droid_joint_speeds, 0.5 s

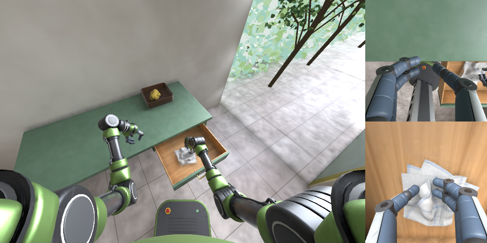R joints -17 7 78 17 -48 154, 537 -53 717, -1 0 -100, -80 -60 1, 24, tips 0 -21 146, 12 21 147, -12 19 147. L joints 21 11 107 43 -109 112, 511 309 921, 0 0 -100, 42 -91 0, 23, tips 0 21 145, 12 -19 147, -12 -19 147. Torso joints 637. Base. Head 0 52. Camera 109 1 1636, 61 0 -79, 0 -100 0

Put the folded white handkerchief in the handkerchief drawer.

[0.01, -0.01, 0.00, 0.01, 0.01, -0.02, 0.96, 0.000, 0.015, 0.000, 0.000, -0.014, 0.000, 0.000, -0.017, 0.000, 0.00, 0.00, 0.00, 0.00, 0.00, 0.00, 0.82, 0.000, 0.000, 0.000, 0.000, 0.000, 0.000, 0.000, 0.000, 0.000, 0.000, 0.000, 0.000, 0.000, 0.00, 0.00]
